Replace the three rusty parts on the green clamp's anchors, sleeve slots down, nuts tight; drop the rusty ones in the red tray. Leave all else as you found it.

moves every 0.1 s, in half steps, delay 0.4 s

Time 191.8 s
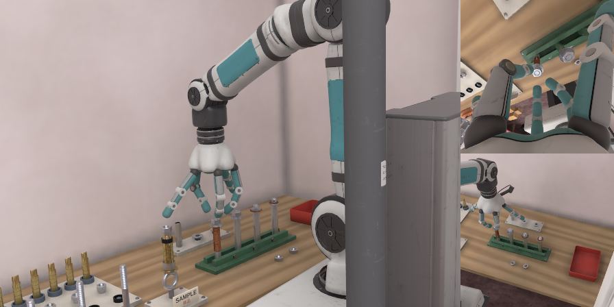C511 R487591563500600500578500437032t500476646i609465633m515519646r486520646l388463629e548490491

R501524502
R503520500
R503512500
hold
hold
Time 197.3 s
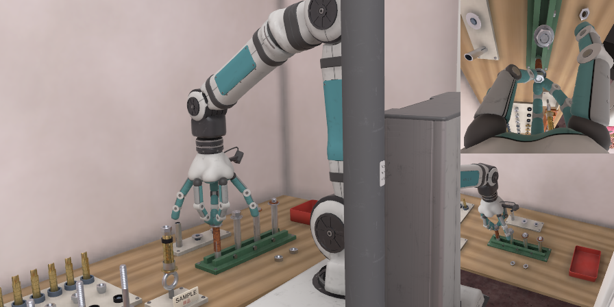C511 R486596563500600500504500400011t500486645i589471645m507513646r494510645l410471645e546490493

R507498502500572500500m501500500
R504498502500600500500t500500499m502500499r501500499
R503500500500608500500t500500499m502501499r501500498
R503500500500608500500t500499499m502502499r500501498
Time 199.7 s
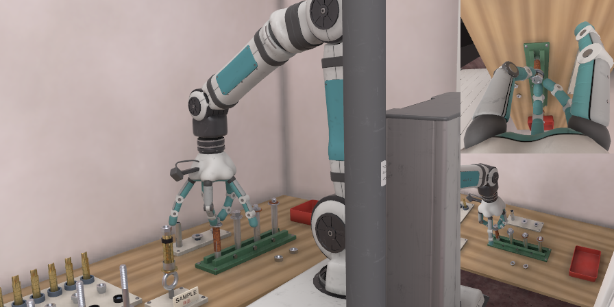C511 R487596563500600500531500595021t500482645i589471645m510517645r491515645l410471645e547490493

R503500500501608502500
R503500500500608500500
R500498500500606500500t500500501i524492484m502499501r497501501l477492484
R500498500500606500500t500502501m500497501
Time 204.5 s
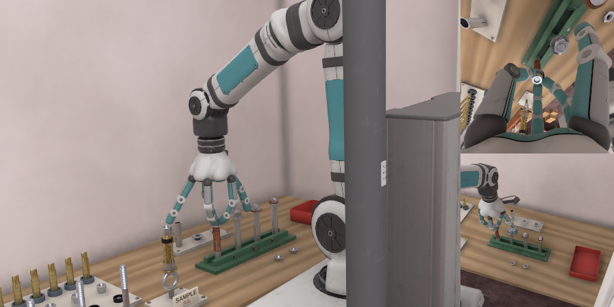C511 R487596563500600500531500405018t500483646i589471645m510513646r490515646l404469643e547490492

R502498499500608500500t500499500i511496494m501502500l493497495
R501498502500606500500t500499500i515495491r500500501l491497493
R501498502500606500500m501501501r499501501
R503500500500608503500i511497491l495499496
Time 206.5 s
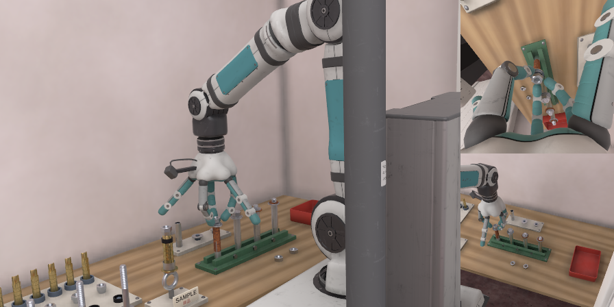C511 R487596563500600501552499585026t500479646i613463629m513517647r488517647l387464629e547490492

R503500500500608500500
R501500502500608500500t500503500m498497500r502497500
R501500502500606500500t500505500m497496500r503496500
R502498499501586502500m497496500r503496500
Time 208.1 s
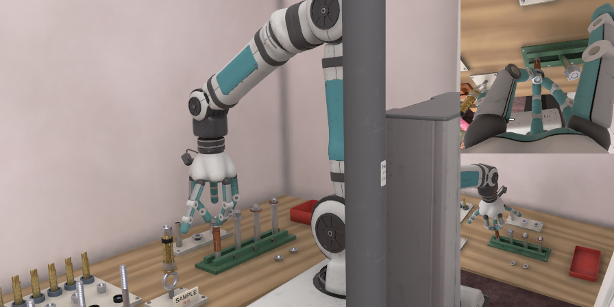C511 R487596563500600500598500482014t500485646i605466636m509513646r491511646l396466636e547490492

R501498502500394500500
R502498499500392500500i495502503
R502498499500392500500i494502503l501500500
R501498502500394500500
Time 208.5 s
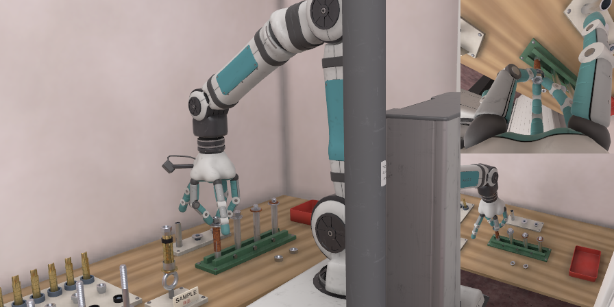C511 R487596563500600500586500551014t500485646i599468640m509513646r491512646l402468641e547490492

R501498502500394500500
R500498500500392500500l502501501
R500498500500392500500
R502498499500392500500m495488493l503501501
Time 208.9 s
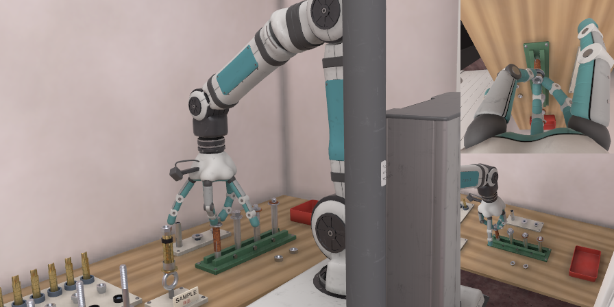C511 R487596563500600500514500599014t500485646i592470644m509513647r491512646l407470644e547490492

R502498499500394500500
R502498499500394500500l503501501
R502498499500392500500
R502498499502392499500
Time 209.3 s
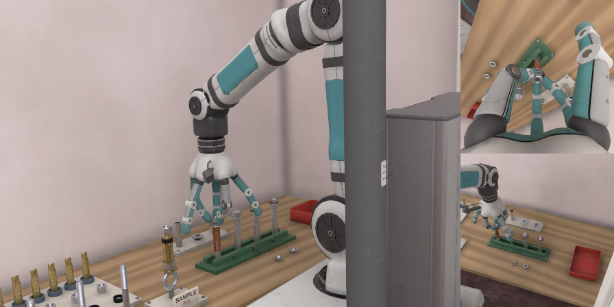C511 R487596563500600500438500579014t500485646i589471645m509513647r491512646l408470644e547490492

R502498499502392499500
R502498499500392500500
R502498499500394500500
R502498499500394500500
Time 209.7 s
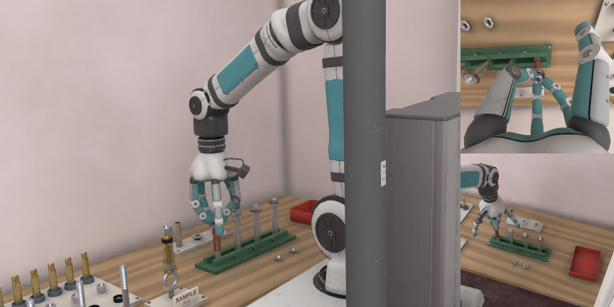C511 R487596563499600500401499511014t500485646i589471645m509513646r491512646l411471645e547490492

R502498499500392500500
R503498500500392500500
R503498500502394499500m496488493r507494495
R503498500502394499500
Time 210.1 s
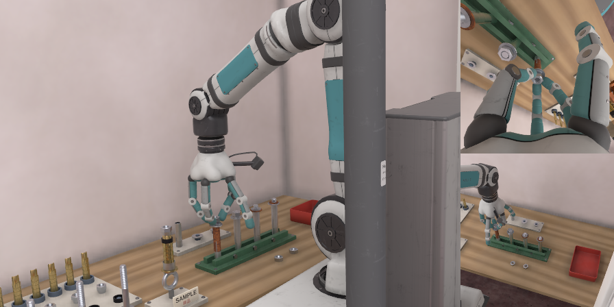C511 R487596563500600500423500436014t500485646i589471645m509513646r491512646l411471645e547490492

R503498500500392500500
R503498500500400500500t500509495m496491495r505495497
R503498500500438500500t500503498m499497498r501498499
R503498500500486500500t500499500m500501500r499500500
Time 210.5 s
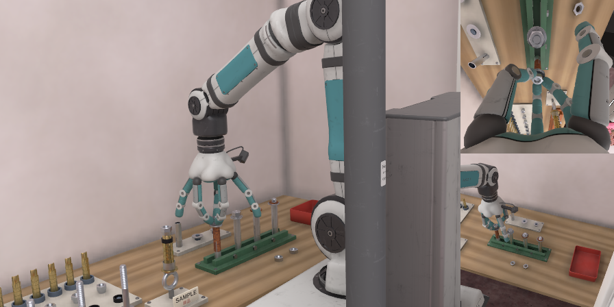C511 R487596563500600500493500400014t500485646i589471645m509513646r491512646l411471645e547490492

R503498500500544500500r500501500
R503498500501586502500m500501500r500501500
R503498500501604502500t500500499m501501500
R503498500498608501500t500498499m502502499r498502499
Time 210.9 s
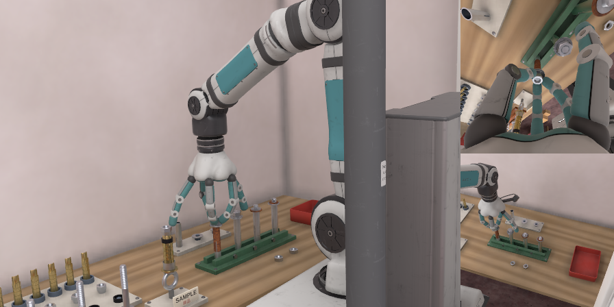C511 R487596563500600500548500412016t500484646i589471645m510513646r491512646l411471645e547490492

R502500499498608501500t500497500m502502500r497502499
R501500502500606500500
R501498502500606500500i503499499l497499499
R500498500500606500500i512496493m501501500l488496493
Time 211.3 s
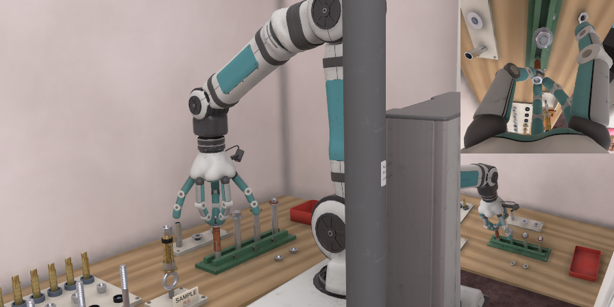C511 R487595563500600501488501401019t500482646i589471645m510515646r491515647l411471645e547490492

R502500499500606500500t500499500i513496492l487496492
R502500499498608501500i516495489r500501501l485495490
R503498500498608501500i512496491l489496492
R503498500500606500500i509497493l492497494
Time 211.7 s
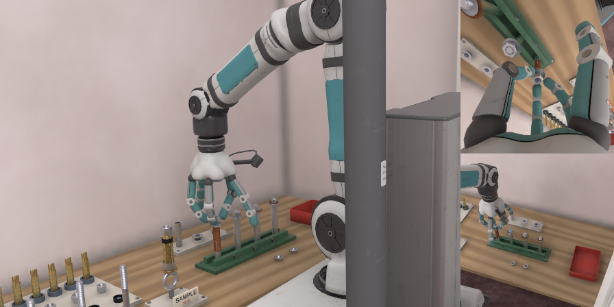C511 R487595563500600500420500440024t500480646i591470644m512516646r488516646l409471644e547490492

R501500502500606500500i506498495l494498495
R500500500500608500500l495498496
R503498500500608500500
R503498500500606500500
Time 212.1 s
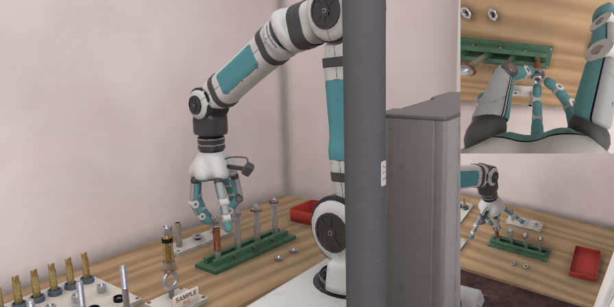C511 R487595563500600500400500506026t500479646i606466634m512517646r488517647l395466635e547490492

R503498500500606503500
R500500500500606503500
R502498499500606500500
R502498499500606500500
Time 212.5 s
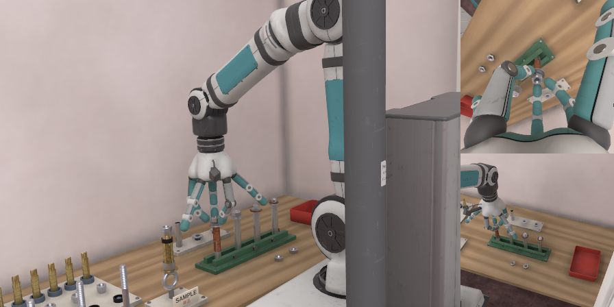C511 R487595563500600500443500582026t500479646i612464630m512517646r488517647l388463629e547490492

R503498500500608500500
R503500500500608500500i501500499
R501500502500606500500
R500500500500606500500
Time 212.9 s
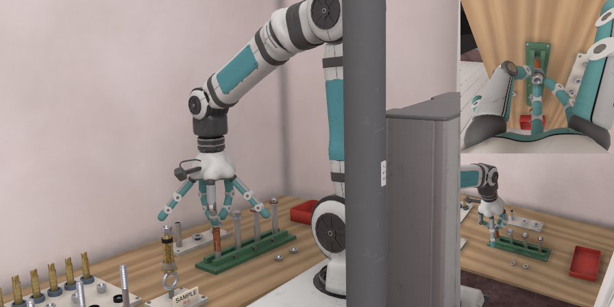C511 R487595563500600500518500598026t500479646i612464630m512517646r488517647l388463629e547490492

R502498499500608503500
R503498500501608502500
R503498500500606500500r500499500
R500500500500606500500t500504500m498497500r503496500
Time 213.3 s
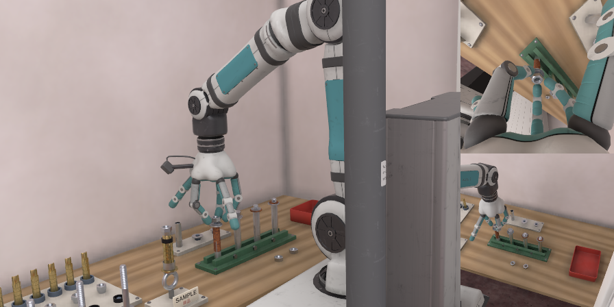C511 R487596563500600500578500563026t500479646i613464629m512517646r488517647l388463629e547490492

R500500500500606500500
R503500500500578500500t500504500m497497500r503495499
R503498500500536500500t500504500m497496500r503496499
Rt500504500r500499499
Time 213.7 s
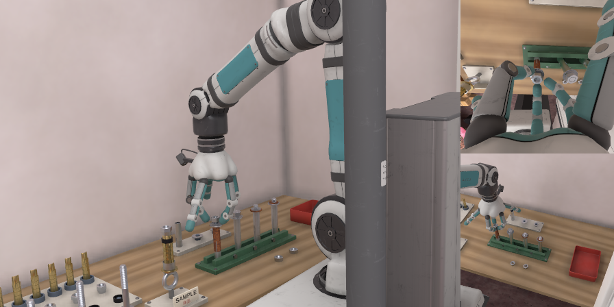C511 R487595563500600500598500478026t500479646i613464629m512517646r488517647l388463629e547490492

Rt500502499m499499499r502497499
Rt500506496i496501504m497496497r504494496l503501503
R502500499500472500500t500508494i494502505m496494495r506491495l506502505
R502498499500428500500t500508495r505492495l506502505
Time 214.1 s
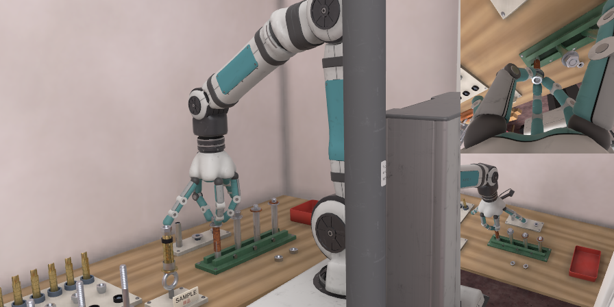C511 R487596563500600500578500437018t500483647i613464629m510514647r490514647l388463629e547490492

R501498502500402500500t500509495i494502505m495494496r505492495l506502505
R501498502500394500500t500511495i494502505m495493496r506491495l506502505
R502496499500392500500t500512494i494502505m494492495r507490494l506502505
R502496499500392500500i494502504l506502504
R502498499500394500500i494502504m495491495r507489493l505502503
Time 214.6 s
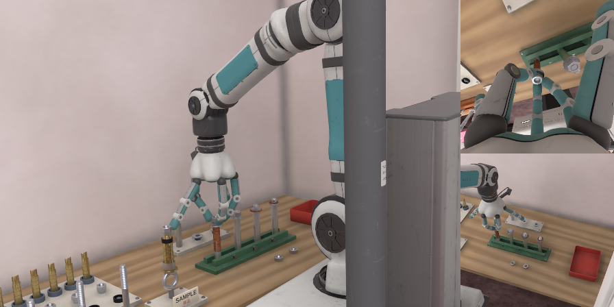C511 R487596563500600500591500458015t500484646i608465633m509513646r491513646l393465634e547490492

R502498499500394500500i493502504
R502498499500392500500i493502504l505502503
R502498499500392500500l506502503
R502498499500394500500i495501503
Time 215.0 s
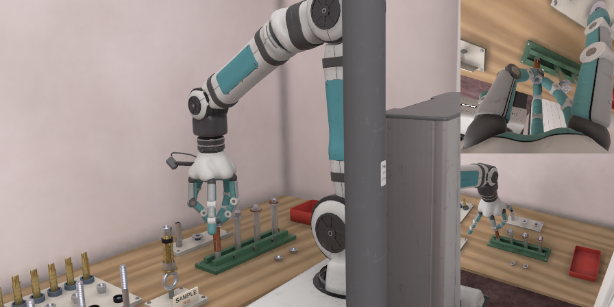C511 R487596563500600501593500536015t500485646i602467639m508513646r491513647l399467639e547490492

R503498500499394498500i496501502l504501502
R503498500499392498500l504501502
R502498499500392500500
R503498500500392500500
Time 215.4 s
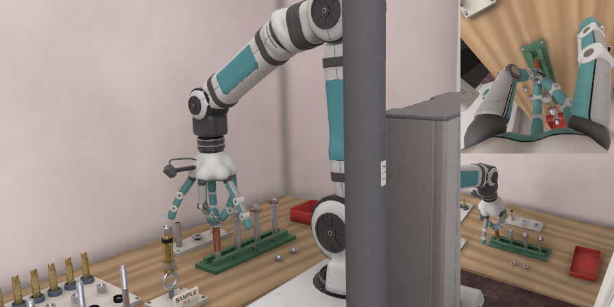C511 R487596563500600501539499592015t500485646i594470643m508513646r491513647l405469642e547490492

R503498500500392500500
R503498500500394500500
R503498500500394500500
R503498500500392500500
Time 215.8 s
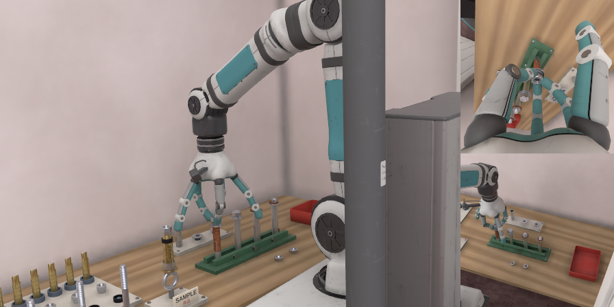C511 R487596563500600500461500592015t500485646i590471645m508512646r491513647l410470645e547490492

R503498500500392500500
R503498500500394500500
R503498500500394500500
R503498500500392500500
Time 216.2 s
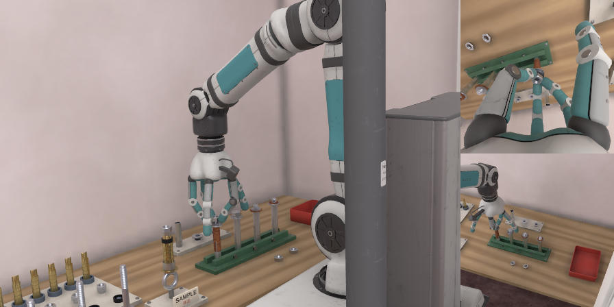C511 R487595563500600500407500536015t500485646i590471645m508512646r491513647l410471645e547490492

R503498500502392499500
R501498502503392500500
R501498502500392500500
R501498502500394500500
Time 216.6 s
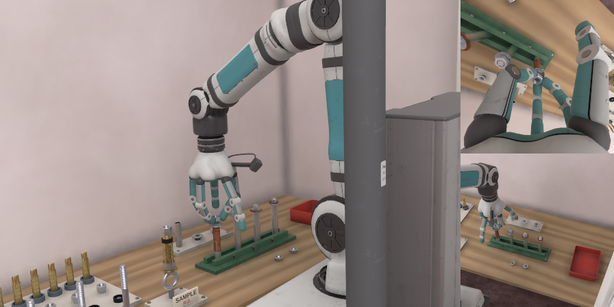C511 R487595563500600500409500458015t500485646i590471645m508513646r491513647l410471645e547490492

R501498502500394500500
R501496502500392500500
R500498500500406500500t500508496i499500500m497495497r504492496
R500498500500448500500t500502499i499500500m499499499r501498499
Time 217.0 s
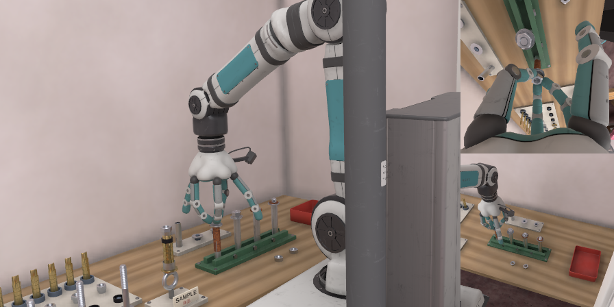C511 R487595563500600500468500405015t500485646i590471645m508512646r491513647l410471645e547490492

R502498499500498500500t500499500i501500500m500501500r500501500
R502498499500552500500i501500500r500501500
R501498502501590502500t500499500m501500500r500501500
R501498502501606502500m500501499r499500499
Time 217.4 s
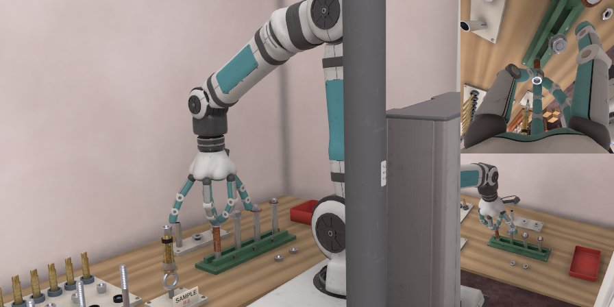C511 R487595563500600500542500409015t500485646i590471645m508513646r491513647l410471645e547490492

R502500499498608501500t500497499m501502499r498502499
R502500499498608501500m501502499
R503500500500606500500r498502500
R503498500500606500500t500499500i506498497l493498497
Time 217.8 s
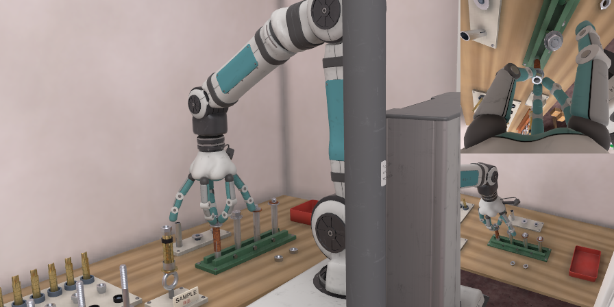C511 R487595563500600500514500401019t500483646i590471645m510514647r490515647l410471645e547490492

R500498500500608500500t500499501i513496492m501501501l487496492
R500500500500608500500i516495489l486496491
R503500500498606501500i515495489l488496492
R503498500498606501500i511496491l489496492
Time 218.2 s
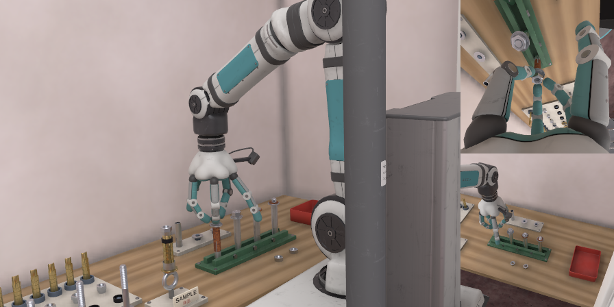C511 R487595563500600500438500421024t500480646i590471645m511516645r489517646l410471645e547490492

R503498500500608500500i507498494l492497493
R500500500500606500500l495498495
R500500500500606500500l497499497
R503498500500608500500i501499499
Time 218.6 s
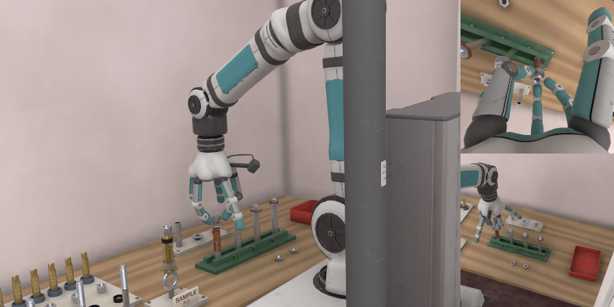C511 R487595563500600500401500489026t500479646i605466636m512517646r488517646l396466637e547490492

R503498500500608500500
R503498500500606503500l496499496
R500500500500606503500
R502500499500606500500
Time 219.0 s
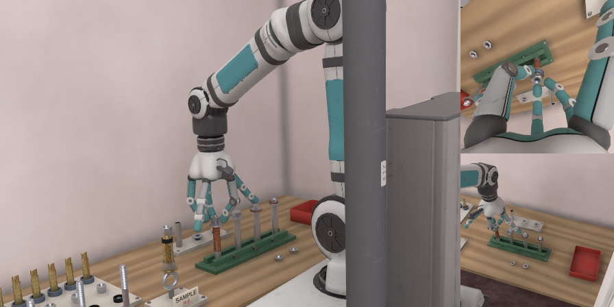C511 R487595563500600500423500564026t500479647i612464630m512517646r488517646l391464633e547490492

R503500500500606500500
R503498500500606500500
R503498500500608500500
R500498500500608500500
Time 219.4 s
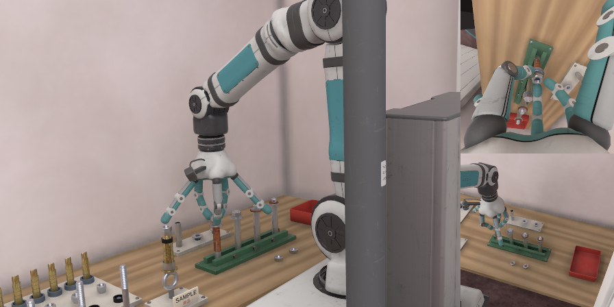C511 R487595563500600500493500600026t500479647i612463629m512517646r488517646l390464631e547490492

R500500500501606502500
R503500500501606502500
R503498500498606501500
R502498499498608501500t500501500m500499500r500499500l498499498
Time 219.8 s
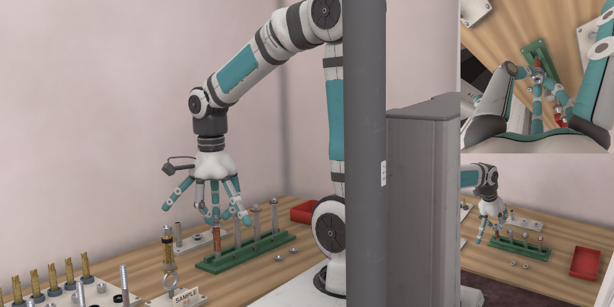C511 R487595563500600500567500575026t500479647i612463629m512517646r488517646l389464631e547490492

R500500500500608500500t500505500m498496500r502496500
R501498502500604500500
R503498500500570500500t500505500m497496500r503496500
R502498499500528500500t500504500m497496500r503496500l498500498
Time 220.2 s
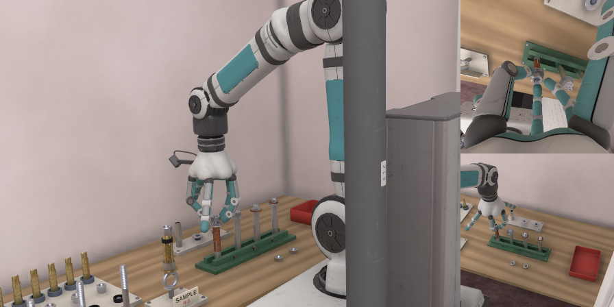C511 R487595563500600500600500504026t500479647i612463629m512517646r488517646l389464631e547490492

R502500499t500504498i500501501m498498499r502498499
Rt500509495i496502504m496495496r503495496l501501501
R503500500500496500500t500513492i494502505m493491493r505492494l504501503
R503500500500464500500t500513492i494502505l506502505
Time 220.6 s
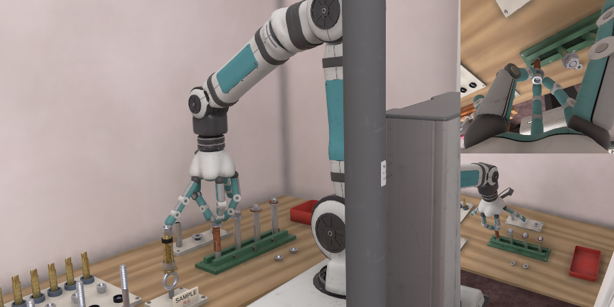C511 R487595563500600500579500439018t500483647i612463629m510514647r490514647l389464631e547490492

R503498500500422500500t500513493i494502505m494490494r506492495l506502504
R503498500500398500500i494502505l503501503
R503498500500394500500i494502505l502500501
R503498500500394500500i494502504
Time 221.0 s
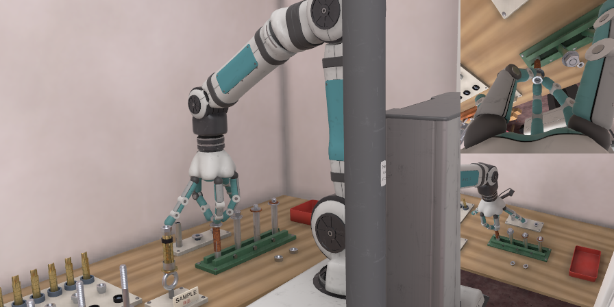C511 R487595563500600500579500438015t500484646i610464632m509513646r491512646l392465634e547490492

R503498500500392500500i494502504m496489494r507493495l501500501
R503498500500392500500i495502503l504502502
R501498502500392500500i494502503
R501498502500394500500
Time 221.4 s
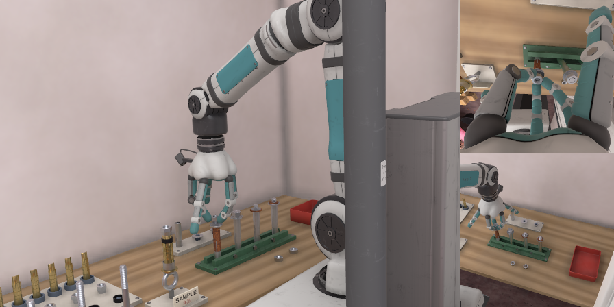C511 R487595563500600500600500491014t500485646i604466637m508514646r490512646l400467640e547490492

R501498502500394500500i495501502l504501502
R501498502500392500500i495501502l505501503
R500498500500392500500
R500498500500394500500
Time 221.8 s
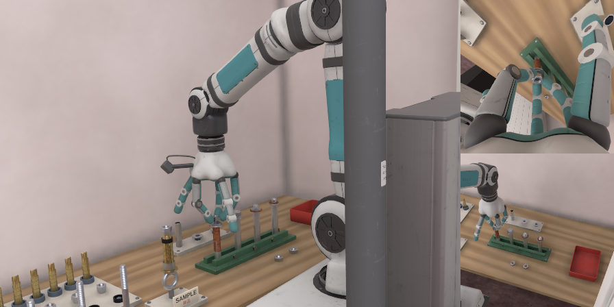C511 R487595563500600500569500573014t500485646i596469642m509513646r491512646l404469642e547490492

R502498499500394500500
R502498499500392500500
R500498500500392500500
R500498500500392500500
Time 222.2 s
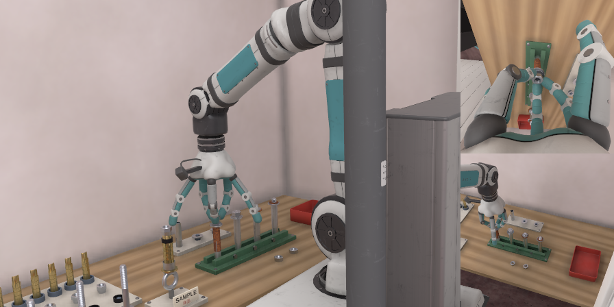C511 R487595563500600500496500600014t500485646i590470644m509513646r491512646l408470644e547490492

R502498499500392500500
R502498499500394500500
R502498499500394500500
R502498499500392500500
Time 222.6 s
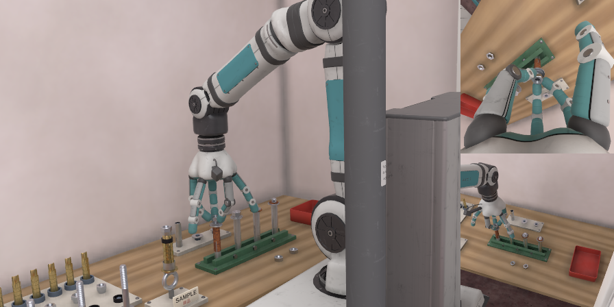C511 R487595563500600500425500567014t500485646i589471645m509513646r491512646l409470645e547490492

R502498499500392500500
R502498499500392500500
R502498499500394500500
R502498499500394500500m497489494r507493495
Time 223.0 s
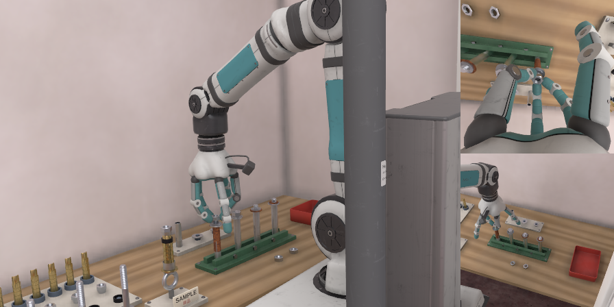C511 R487595563500600500400500493014t500485646i589471645m509513646r491512646l409470645e547490492

R502498499500392500500
R502498499501392502500
R504498499501392502500
R504498499500394500500
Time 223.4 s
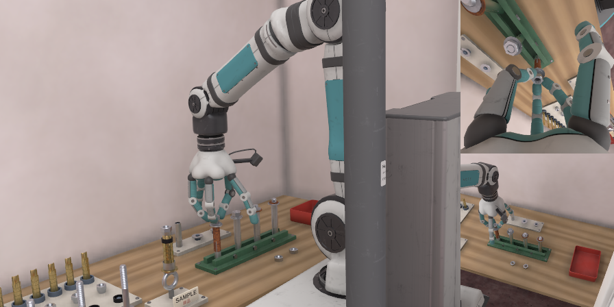C511 R487595563500600500436500423014t500485646i589471645m509513646r491512646l409470645e547490492

R503498500502414499500t500507496m497494497r503496498
R503498500500456500500t500501500m500499500r501500500
R503498500500510500500t500499500m501500500r500501500
R503498500500562500500m501500500
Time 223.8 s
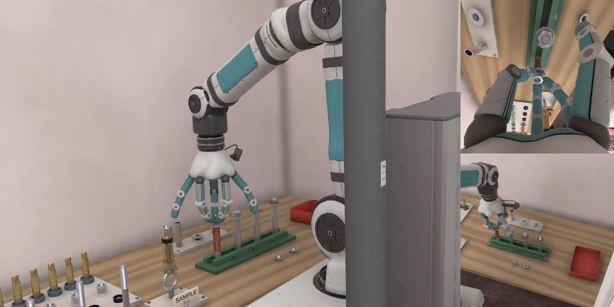C511 R487595563500600500511500401014t500485646i589471645m510513646r491512646l409470645e547490492

R503498500500596500500t500500499m501501499r500501499
R503500500500606500500t500500499r499500499
R503500500500606500500t500497499m502503500r497502499
R501498502500608500500
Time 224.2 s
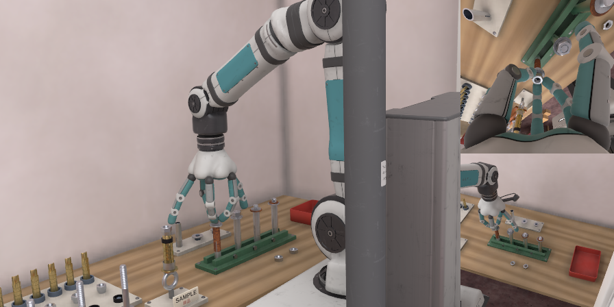C511 R487595563500600500543500410017t500483647i589471645m510514647r491513646l409470645e547490492

R501498502500608500500t500498500
R502500499501606502500t500499500i508498496m500501500l493498496
R502500499501606502500i513496493r499501501l488496492
R502498499498608501500i513496492l484495489
